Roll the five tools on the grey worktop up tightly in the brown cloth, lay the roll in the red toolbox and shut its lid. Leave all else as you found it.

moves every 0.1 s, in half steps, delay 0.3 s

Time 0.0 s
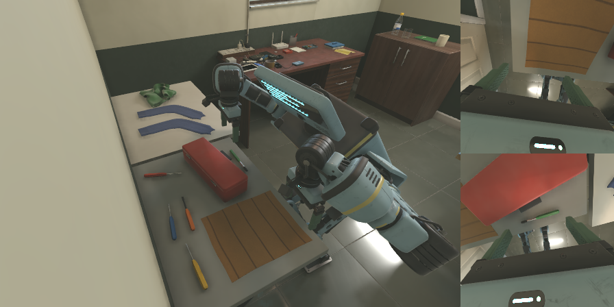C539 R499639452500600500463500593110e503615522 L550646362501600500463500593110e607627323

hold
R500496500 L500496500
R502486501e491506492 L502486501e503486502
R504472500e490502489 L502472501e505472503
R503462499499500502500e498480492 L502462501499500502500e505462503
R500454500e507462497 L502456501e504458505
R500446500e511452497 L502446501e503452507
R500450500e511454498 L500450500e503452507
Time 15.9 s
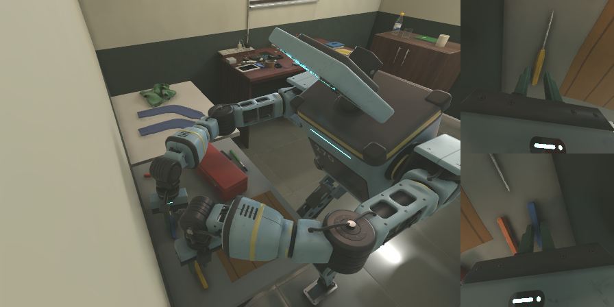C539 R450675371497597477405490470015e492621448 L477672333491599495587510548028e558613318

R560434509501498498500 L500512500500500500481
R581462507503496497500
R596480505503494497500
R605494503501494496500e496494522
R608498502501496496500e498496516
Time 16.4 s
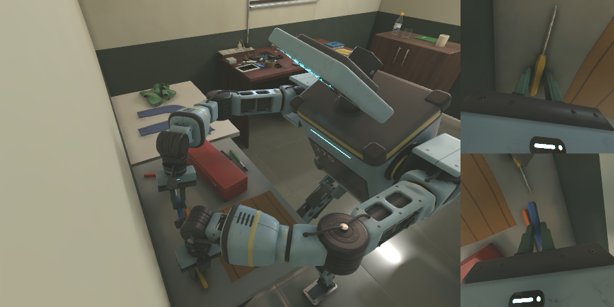C539 R460654374497597477405490469015e490610456 L476679333491599495587510548021e557617319

R608500502502496494500e499494510 L500504500500500500494
R606502501502494494500
R606500499501494496500
R608502500501494496500
R606500499501496496500
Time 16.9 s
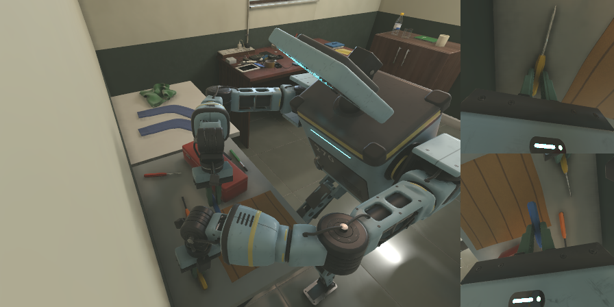C539 R489652374501598478407493465015e489609462 L476679333491599495587511548015e557617319

R604502501501496496500e506492473
R606500501501494496500
R606502501501494496500
R604510501502496494500
R598518501502496494500
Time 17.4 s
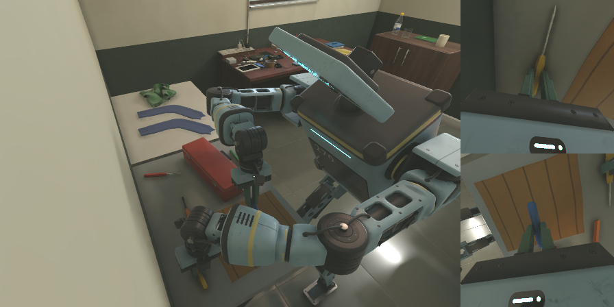C539 R519652374505598480408496460015e490608458 L476679333491599495587510548015e557617319

R579534502501496496500e511508462
R556550499501496498500e509520469
R535566500e506536479
R521578500e503544490
R508572500
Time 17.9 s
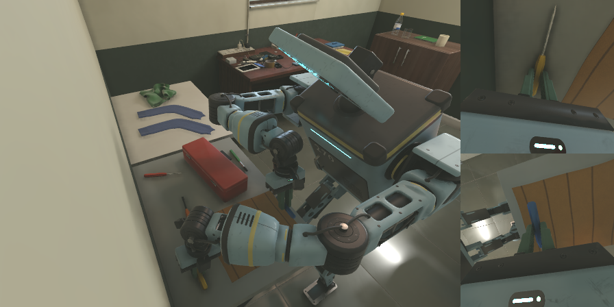C539 R544658374509598481410500456015e493609446 L476679333491599495587511548015e557617319

R502558501
R500536500
R498516499500500500510
R498506499
hold
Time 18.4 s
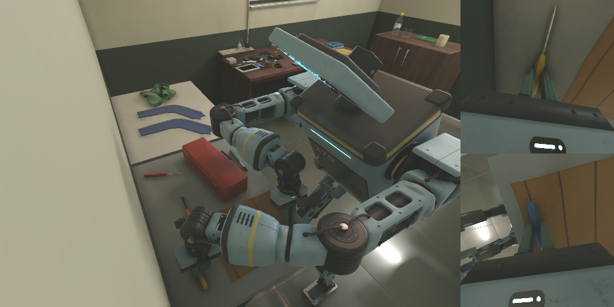C539 R548676374509598481410500456015e494619443 L476679333491599495587511548015e557617319

hold
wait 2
R496480505 L502484501
R492458512 L507466504
R486452527 L516458511
R479458544502500501500 L530462519
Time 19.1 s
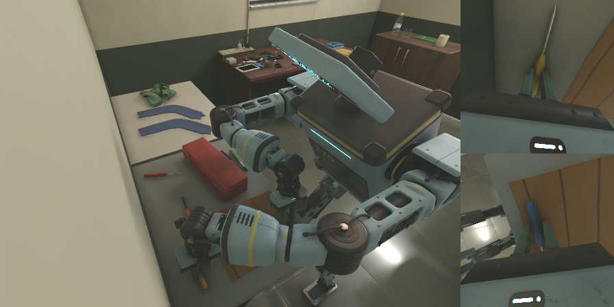C539 R548677374509598481410500456025e494620443 L476679333491599495587511548015e557617319

R467468563506500500500 L551468531501502498500
R460480580508500500500e481480582 L571476543504502495500e531478457
R456490587508500500500e484484593 L581486550504502495500e532482459
R455496591509500498500e490492601 L585494553504502495500e529490465
R455500591509498498500 L587500554504502495500e528496468
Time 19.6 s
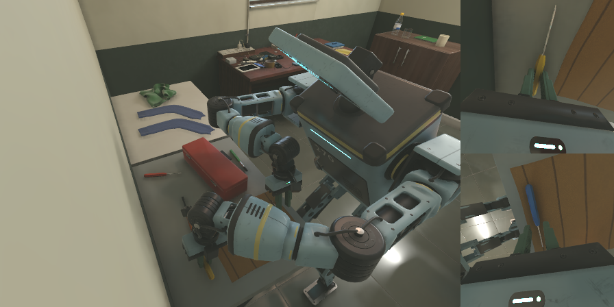C539 R543667384509598483410501456025e490614453 L483669337491599495588510547015e561612313

R456500589508498500500 L585500551502502494500e521498477
R455502591508500500500 L585500553502502494500e518496482
R455502591508500500503 L585502553504502495500
R455500591508500500500 L585502553504502495500
R456500589508500500500 L585506551504500495500
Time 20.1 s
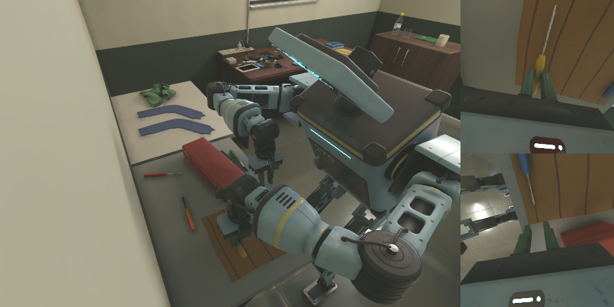C539 R531665409510599490411504455025e489612482 L507667351495600497589506546015e569609303

R456500589508498500500 L577512549504500495500e503504497
R454500589508498500500 L567520542502502494500e498506501
R454500589510500501500 L546526530e495512505
R456500589510500501500 L524528517
R456504587508500500500 L510530507
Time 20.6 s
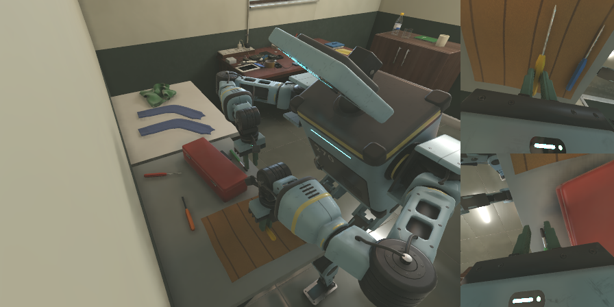C539 R519665434510599496411507455028e498613511 L530669365498600500589502545015e572610300

R458506582508500500500 L505530504
R471508558 L502522501
R485510531 L500512500500500500510
R495508511 L498506499
L498502499
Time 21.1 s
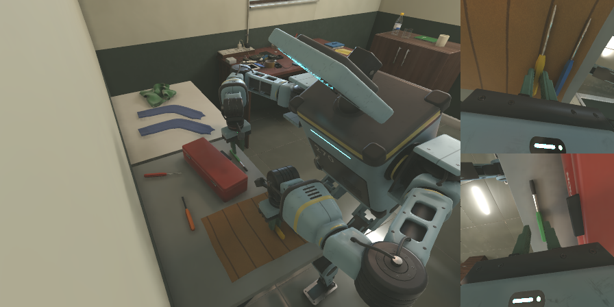C539 R507666458509599504411510456028e513613532 L537676369500600500590500544015e571614300

hold
hold
hold
R500528492498500506500 L498482499
R502556486495500509500 L496466501
R503556490 L487462502
